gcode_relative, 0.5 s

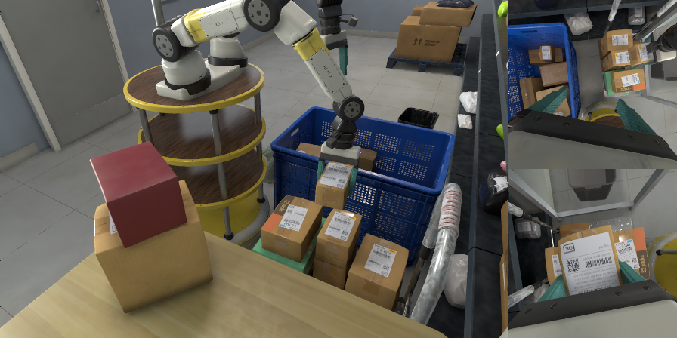R 687 -194 697, 2 -21 -98, -100 -9 0, 87. L 553 108 946, 16 -6 -98, -34 -94 0, 110. Camera 894 -1003 1343, -43 70 -57, 86 50 -4

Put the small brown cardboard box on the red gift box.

T1 G91 G1 X-24.6 Y-53.4 Z105.7 A0.3 B0.0 C5.8 S83.1
